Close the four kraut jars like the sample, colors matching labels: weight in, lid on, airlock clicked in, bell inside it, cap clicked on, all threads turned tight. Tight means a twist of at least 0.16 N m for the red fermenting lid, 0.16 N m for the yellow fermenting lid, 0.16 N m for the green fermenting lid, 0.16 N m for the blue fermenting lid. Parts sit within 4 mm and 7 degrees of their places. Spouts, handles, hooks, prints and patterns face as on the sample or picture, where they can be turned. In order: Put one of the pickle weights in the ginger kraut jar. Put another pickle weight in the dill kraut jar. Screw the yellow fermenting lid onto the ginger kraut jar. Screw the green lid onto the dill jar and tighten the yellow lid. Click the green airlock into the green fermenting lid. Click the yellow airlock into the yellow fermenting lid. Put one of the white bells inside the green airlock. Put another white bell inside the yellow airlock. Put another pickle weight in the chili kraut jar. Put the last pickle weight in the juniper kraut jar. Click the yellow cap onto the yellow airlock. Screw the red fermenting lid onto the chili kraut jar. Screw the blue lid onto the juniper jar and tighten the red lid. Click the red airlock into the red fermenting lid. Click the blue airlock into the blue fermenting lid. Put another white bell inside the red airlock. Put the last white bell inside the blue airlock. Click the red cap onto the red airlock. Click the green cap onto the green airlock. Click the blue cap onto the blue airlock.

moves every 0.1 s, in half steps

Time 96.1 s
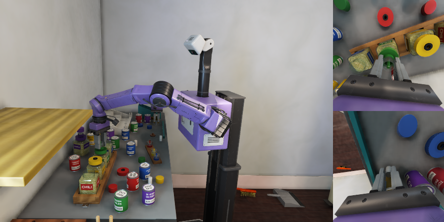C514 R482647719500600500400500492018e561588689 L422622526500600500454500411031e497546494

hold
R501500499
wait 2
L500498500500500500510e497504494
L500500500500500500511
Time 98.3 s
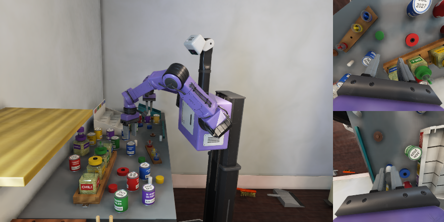C514 R469614676501600501400501492018e547581694 L457618551500600500442500419049e510527496

R465444385 L610550575501514499500
R465444385 L610550575501512499500
R466446390 L606552573501512499500
R468452398 L597552566500510500500
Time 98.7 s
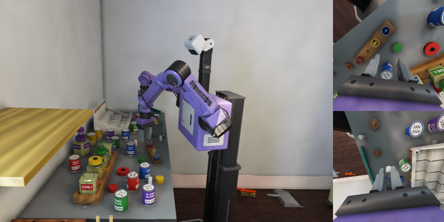C514 R463604656501600501400501492018e530579697 L476626564500600500436500423049e513525504

R476462418 L573550549500508500500
R482472440 L548544532
R490482466 L523530516501504499500
R494492484 L510516505501502499500
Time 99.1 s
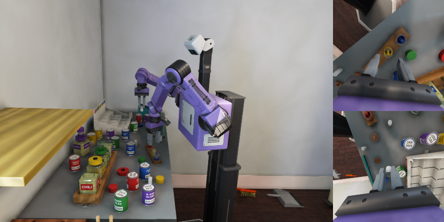C514 R459599645501600500400501492018e517577695 L486634570500600500433500426049e513525512

hold
L500500500
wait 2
L500500500
L500502500
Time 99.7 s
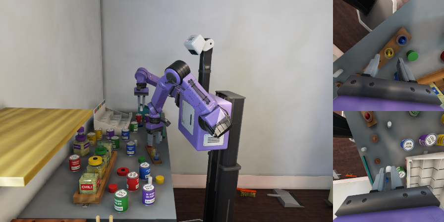C514 R459599644500600500400500492018e516577695 L486635571500600500433500426049e512525512

L500518497e490508501
L502536496e484514509
L502556496e478524520
L503568497e471532522
